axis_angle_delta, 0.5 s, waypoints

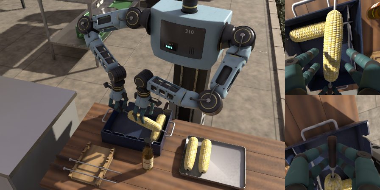R 238 -269 124, -3 -6 -100, -99 13 3, 11, tips 18 -14 130, 19 13 130, -19 14 131, -19 -14 131. L 256 -109 152, 1 0 -100, 100 -6 1, 57, tips 19 36 131, 19 -37 131, -19 -37 131, -19 36 131. Base. Camera 1095 347 1068, -68 -37 -64, -48 88 -1

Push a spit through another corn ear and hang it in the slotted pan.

right position: -8.8 5.4 0.2; rotation: 0.23 0.35 -0.91 37.3; gripper: 0.0; thumb: 0.0 2.4 -1.2; index: 0.1 -3.9 -2.9; middle: 0.1 -4.0 -3.0; ring: 0.1 4.0 -2.9
left position: -0.3 9.7 -0.1; rotation: 0.01 0.01 -1.00 22.1; gripper: 5.2; thumb: 0.0 -0.3 0.0; index: 0.0 0.2 0.0; middle: 0.0 0.2 0.1; ring: 0.0 -0.3 0.0
base: 0.0 0.0 0.0
